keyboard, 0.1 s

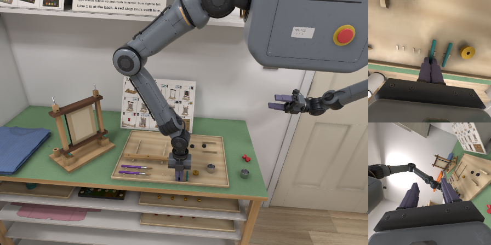R 441 487 1010, -99 -10 -3, -10 86 50, 56. L 16 774 790, 0 100 0, 100 0 -6, 7. Base. Camera 1593, 3 52 85, 100 -5 0

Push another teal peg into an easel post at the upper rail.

L> r8 x7
